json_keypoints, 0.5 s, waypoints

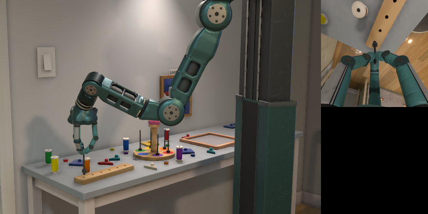R 491 -138 115, 0 0 -100, -45 89 0, 0, tips 0 -7 152, 7 4 152, -8 4 152. Base. Camera 650 1326 481, -28 -95 -15, -96 28 1
{"arm": {"points": [491.6, -138.1, 235.3, 496.0, -146.8, 115.3, 487.0, -129.0, 115.3], "thumb": [0.0, -6.9, 152.1], "index": [7.4, 4.2, 151.9], "middle": [-7.8, 4.5, 152.2]}, "base": [0.0, 0.0, 0.000]}

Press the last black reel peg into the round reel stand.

{"arm": {"points": [451.4, -171.6, 264.4, 455.5, -180.7, 144.4, 447.8, -162.2, 144.4], "thumb": [0.0, 3.6, 146.2], "index": [-5.0, -3.4, 143.5], "middle": [5.5, -3.1, 143.6]}}
